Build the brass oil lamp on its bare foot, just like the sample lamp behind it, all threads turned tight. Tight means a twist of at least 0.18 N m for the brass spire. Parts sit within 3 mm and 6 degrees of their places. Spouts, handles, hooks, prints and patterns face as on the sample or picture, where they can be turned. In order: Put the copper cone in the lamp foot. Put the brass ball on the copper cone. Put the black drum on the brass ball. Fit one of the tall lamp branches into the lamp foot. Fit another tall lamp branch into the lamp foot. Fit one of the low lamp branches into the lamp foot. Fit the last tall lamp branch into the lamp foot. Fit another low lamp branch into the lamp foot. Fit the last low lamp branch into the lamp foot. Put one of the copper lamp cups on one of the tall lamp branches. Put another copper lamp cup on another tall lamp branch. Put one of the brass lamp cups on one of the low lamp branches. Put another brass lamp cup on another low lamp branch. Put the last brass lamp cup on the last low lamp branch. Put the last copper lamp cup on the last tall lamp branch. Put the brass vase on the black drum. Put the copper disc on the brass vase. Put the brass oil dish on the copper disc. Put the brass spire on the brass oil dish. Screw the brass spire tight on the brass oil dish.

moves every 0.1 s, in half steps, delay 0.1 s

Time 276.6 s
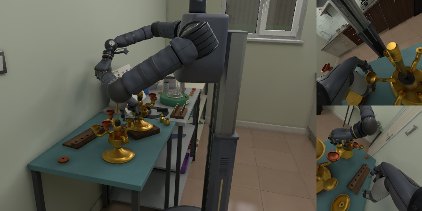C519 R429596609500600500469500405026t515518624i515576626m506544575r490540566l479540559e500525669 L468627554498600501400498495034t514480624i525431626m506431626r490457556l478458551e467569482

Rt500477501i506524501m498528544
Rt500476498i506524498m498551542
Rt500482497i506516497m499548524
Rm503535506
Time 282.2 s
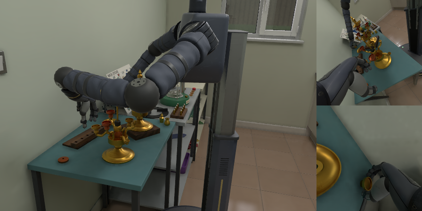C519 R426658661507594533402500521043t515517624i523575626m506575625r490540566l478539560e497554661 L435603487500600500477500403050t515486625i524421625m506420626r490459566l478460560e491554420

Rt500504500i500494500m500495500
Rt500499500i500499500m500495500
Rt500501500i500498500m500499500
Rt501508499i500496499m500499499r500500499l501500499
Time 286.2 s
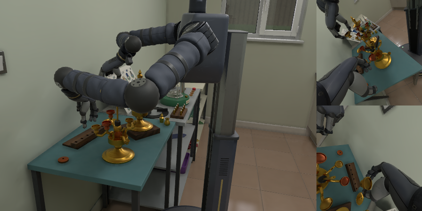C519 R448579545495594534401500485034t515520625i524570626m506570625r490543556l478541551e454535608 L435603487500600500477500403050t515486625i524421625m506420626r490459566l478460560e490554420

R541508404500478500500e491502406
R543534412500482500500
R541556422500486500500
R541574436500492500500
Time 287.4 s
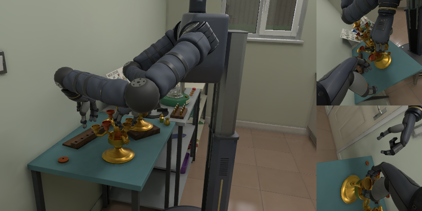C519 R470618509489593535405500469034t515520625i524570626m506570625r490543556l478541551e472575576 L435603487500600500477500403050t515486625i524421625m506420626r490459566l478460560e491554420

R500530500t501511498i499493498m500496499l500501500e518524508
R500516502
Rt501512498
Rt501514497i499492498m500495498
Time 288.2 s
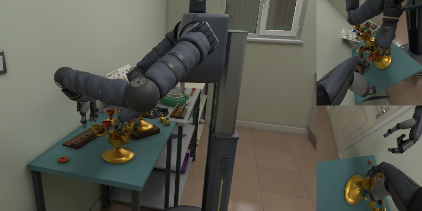C519 R470623509489594534405500469034t515520624i524570625m506570625r490543556l478542551e475578578 L435603487500600500477500403050t515486625i524421625m506420626r490459566l478460560e491555420

R502504502e512516510
R500508502e514516506
R500512502e516516506
R500498504500500500500
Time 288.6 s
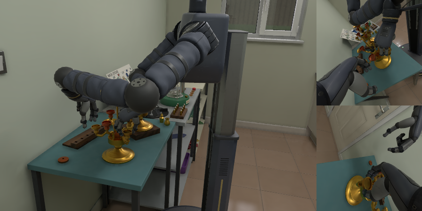C519 R470624508490594532405500470034t515520624i524570625m506570625r490543556l478542551e477581579 L435603486500600500477501403050t515486625i524421625m506420626r490459566l478460560e491555420

hold
L500496506
hold
hold
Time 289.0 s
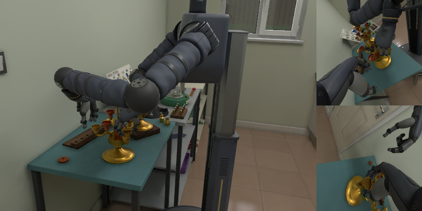C519 R470623509489594532405500470034t515520624i524570625m506570625r490543556l478542551e477581579 L435603486500600500477500403050t515486625i524421625m506420626r490459566l478460560e491555420

hold
R500500504e488484498
Re470462492
Re458446486
Re458442482
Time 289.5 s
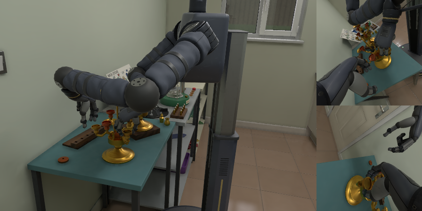C519 R469623509489594532405499470034t515520624i524570625m506570625r490543556l478542551e471574578 L435603487500600500477500403050t515486625i524421625m506420626r490459566l478460560e490554420

Re460438478
R500498498e464436476 L502498498
Re476452482
hold
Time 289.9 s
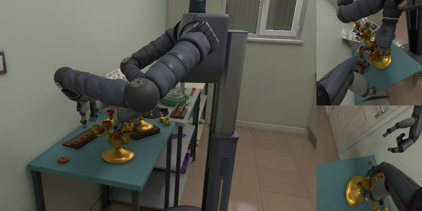C519 R469623509489594532405499470034t515520624i524570625m506570625r490543556l478542551e464562573 L435603486500600500477500403050t515486625i524421625m506420626r490459566l478460560e491554420

hold
hold
R502502502
R504502504498500500500e504512510 L500500502
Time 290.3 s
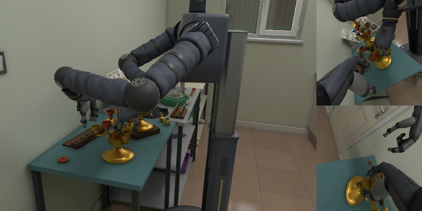C519 R470624509489594532405499470034t515520624i524570625m506570625r490543556l478542551e464561573 L435602487500600500477500403050t515486625i524421625m506420626r490459566l478460560e491554420

Rt503516496 L500500502
hold
hold
R500500500
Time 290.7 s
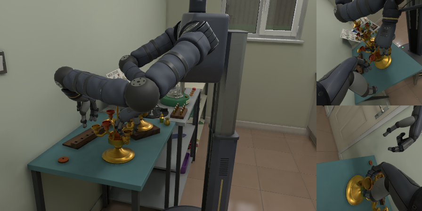C519 R470624509489594531405499470034t516520624i524570625m506570625r490543556l478542551e465563574 L435603487500600500477500403050t515486625i524421625m506420626r490459566l478460560e491554420

hold
R500504500500500498500e504510504 L500500500
R500508502e508518508
R500512502500500498500t501515497e510520508
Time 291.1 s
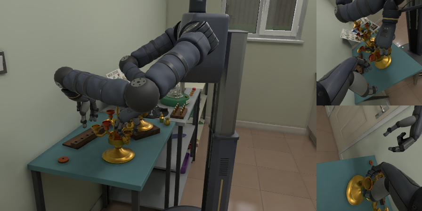C519 R470625509490594531405500470034t516520624i524570625m506570625r490543556l478542551e465565575 L435603487500600500477500403050t515486625i524421625m506420626r490459566l478460560e491554420

R500512502e510518506
R500512500e512520506
R500510500e512518506
Re508512502
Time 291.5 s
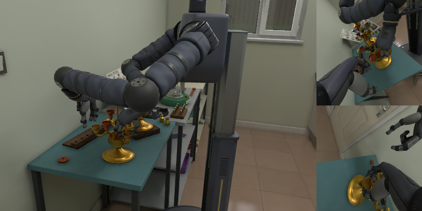C519 R470627509491594531405501470034t516520624i524570625m506570625r490543556l478542551e468569576 L435602487500600500477500403050t515486625i524421625m506420626r490459566l478460560e491554420

R500504502
hold
R500502502
Rt500512498i499493499m500496499
Rt500504500i500498500m500499500
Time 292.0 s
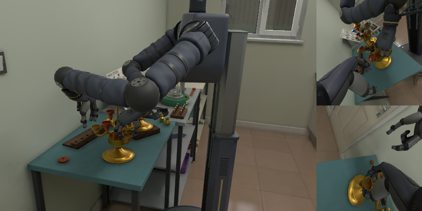C519 R470627509490595531405500470034t515520624i524570625m506570625r490543556l478542551e468569576 L435603487500600500477500403050t515486625i524421625m506420626r490459566l478460560e491554420

Rt500499500i500501500m500501500
Rt500498500i500502500m500502500
Rt501497500i500503500m500503500
Rt501496500i500504500m500504500
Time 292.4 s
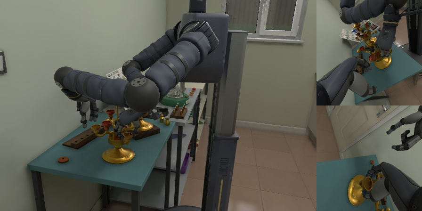C519 R470627510490594531405501470038t515518624i524572626m506571625r490543556l478542551e468569577 L435603487500600500477500403050t515486625i524421625m506420626r490459566l478460560e491554420

Rt500496500i500507500m500507500r500498504l501498503
Rr500499504l501497504
Rr500498507l500499503
Rl500499502
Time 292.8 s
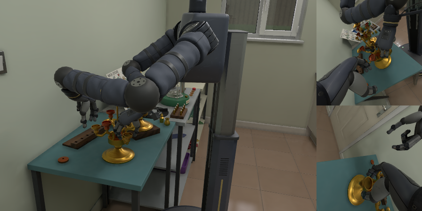C519 R470628510491594531405501470049t516514624i524579626m506578625r490541559l478540554e468569577 L435603487500600500477500403050t515486625i524421625m506420626r490459566l478460560e491554420

R500498500r500500504l500500502
R500486500r500500502e504506502
R500468500t500499500i500502500m500502501r500500502l500500502e508514506
R494450504500502500500e510518510
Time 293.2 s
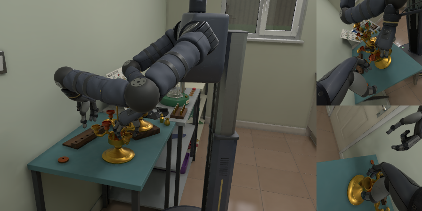C519 R470625510491594531405501470050t515514624i524579626m506579625r490541564l478540556e469571577 L435603487500600500477500403050t515486625i524421625m506420626r490459566l478460560e491554420

R486434508502504500500m500502500r500500501l500500502e512518510
R478422516502506500500e486482510
R474416524l501500501e448426509
R466414538500498502500l501500501e438406529
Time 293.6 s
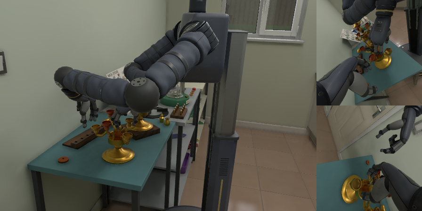C519 R466608513492594532404501472053t515513624i524581626m506581625r490540566l478540559e465566580 L435603487500600500477500403050t515486625i524421625m506420626r490459566l478460560e491554420

R461416554500492500500e451422555
R461426570498486498500e465442586
R461440584498480500500e477450610
R461456594498474500500e493456632
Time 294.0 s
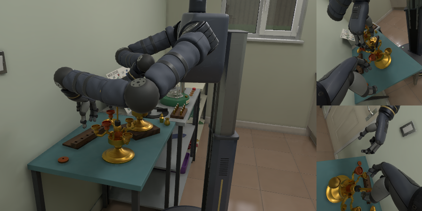C519 R457593527488595530407500463053t515513624i524581626m506581625r490540566l479540559e457552597 L435603487500600500477500403050t515486625i524421625m506420626r490459566l478460560e491555420

R461468598498470498500e508454650
R461482602496468498500
R463492606496466498500
R467500608496464498500
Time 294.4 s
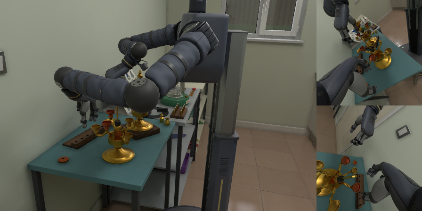C519 R449588545483595525417500445053t515513624i524581626m506581625r490540566l479540559e463543631 L435603487500600500477500403050t515486625i524421625m506420626r490459566l478460560e491554420

R469506608498464496500
R469512606498462496500
R469516604496462496500e611456609
R471520602496462496500
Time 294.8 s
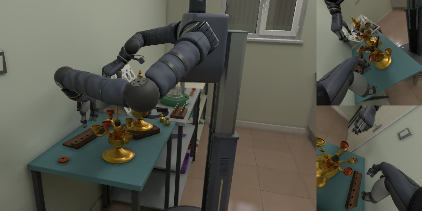C519 R443590568480596518435501424053t515513624i524581626m506581625r490540566l479540559e485535659 L435603487500600500477500403050t515486625i524421625m506420626r490459566l478460560e491554420

R473522598498462496500
R477526594498462498500
R481526592498462498500
R487528590498462496500
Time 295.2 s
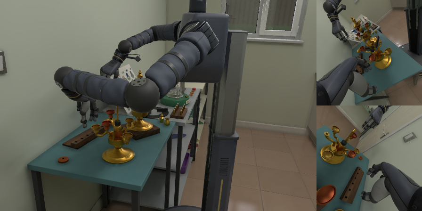C519 R437596591479597510462501408053t515513624i524581626m506581625r490540566l479540559e502530670 L435603487500600500477500403050t515486625i524421625m506420626r490459566l478460560e491554420

R491532586498462494500
R497536582498462494500
R503538580498460496500
R509540578498460496500
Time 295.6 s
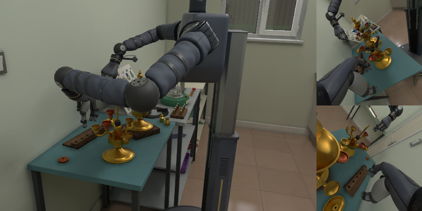C519 R436602607480598504485501401053t515513624i524581626m506581625r490540566l479540559e508530672 L435603487500600500477500403050t515486625i524421625m506420626r490459566l478460560e491554420

R513544576500460494500
R519546570502460494500
R525550566502460492500
R531554562502462492500
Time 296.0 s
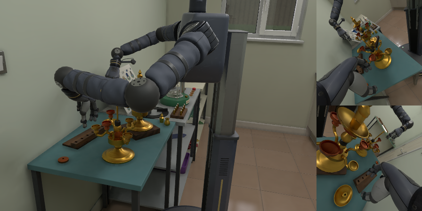C519 R439612623484599498514500401053t515513624i524581626m506581625r490540566l479540559e507533671 L435603487500600500477500403050t515486625i524421625m506420626r490459566l478460560e491554420

R537556558502462494500
R545560555504462494500e488510494
R551562551504462492500
R555564547504462492500
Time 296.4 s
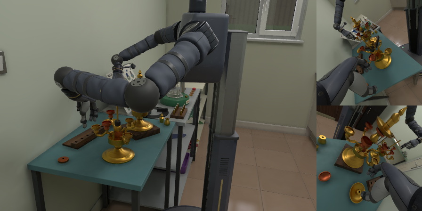C519 R449626636491600496544500410053t515513624i524581626m506581625r490540566l479540559e504537670 L435603487500600500477500403050t515486625i524421625m506420626r490459566l478460560e491554420

R566570543504464492500
R570570535506464494500
R572570531506466494500
R566568523506472494500
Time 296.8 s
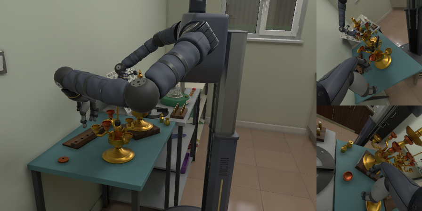C519 R462639644496600497564500423053t515513624i524581626m506581625r490540566l479540559e504542669 L435603487500600500477500403050t515486625i524421625m506420626r490459566l478460560e491554420

R554562515504478496500
R532552506504486498500
R514540504e486516490
R502522502
